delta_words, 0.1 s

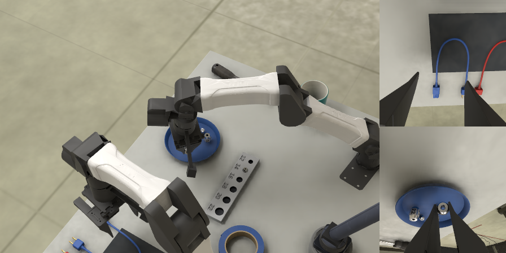R -74 1229 854, -9 94 33, -96 0 -27, 19. L -222 1163 603, 0 100 -3, -71 -3 -71, 75. Camera 1282, -4 80 60, 100 6 0

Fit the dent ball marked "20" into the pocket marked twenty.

R right 19 up 5 near 25 tipnear 10 ccw 1 tipright 4 close 3 L right 0 tipaway 0
